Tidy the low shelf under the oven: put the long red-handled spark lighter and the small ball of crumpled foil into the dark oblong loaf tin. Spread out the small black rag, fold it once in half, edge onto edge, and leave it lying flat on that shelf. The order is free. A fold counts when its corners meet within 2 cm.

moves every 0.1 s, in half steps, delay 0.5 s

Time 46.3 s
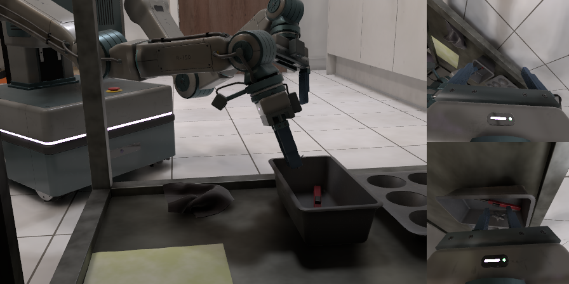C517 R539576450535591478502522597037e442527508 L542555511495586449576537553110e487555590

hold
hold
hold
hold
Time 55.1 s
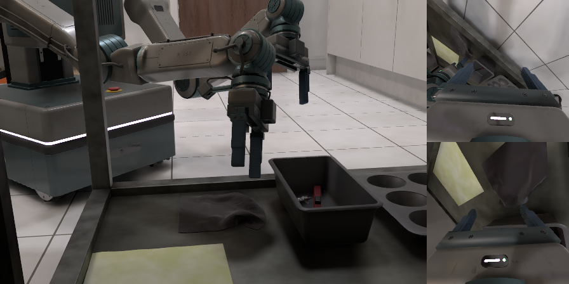C517 R514574440490587451533549581109e441530511 L542555511495586449576537553110e487555590

hold
hold
hold
R497506495500498498500
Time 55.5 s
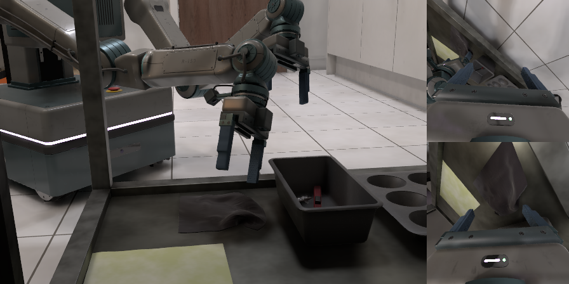C517 R511578447482586453548550572110e442534516 L542555511495586449576537553110e487555590

R494514490
R491524486
R489528483500496500500
R486524480
R485518476
R483510474
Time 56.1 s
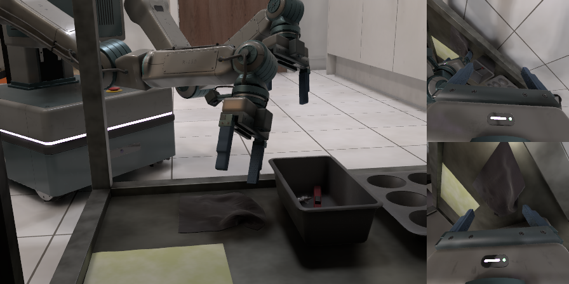C517 R511579447482586453549550572110e442534516 L542555511495586449576537553110e487555590

R485504476
R488500481
R489500485
R492504490
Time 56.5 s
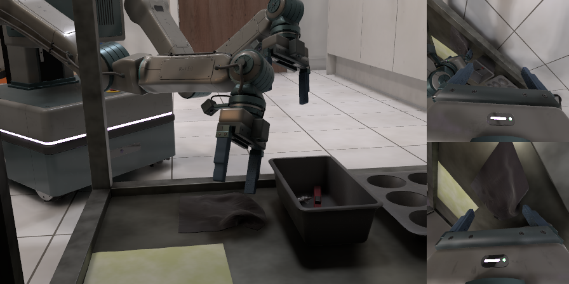C517 R509584444483586452547550573110e440535514 L542555511495586449576537553110e487555590

R495508495
hold
hold
R503506505500500498500
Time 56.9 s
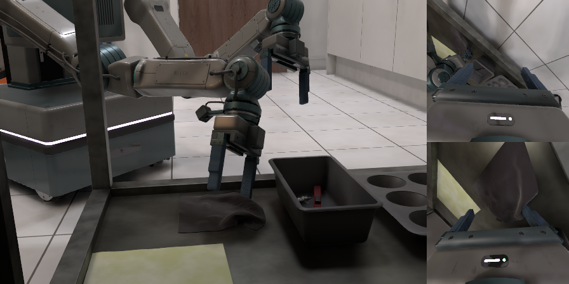C517 R507585441483586453547550573110e439536512 L542555511495586449576537553110e487555590

R508506510500498498500
R515506516500496498500
R517506522502496498500
R520506527502494498500
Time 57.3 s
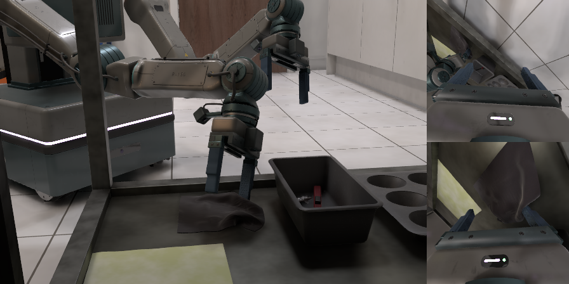C517 R507585440483586453547549573109e439536512 L542555511495586449577537553110e487555590

R522506530502494498500
R522506532500494498500
R520506531500494498500
R516506528
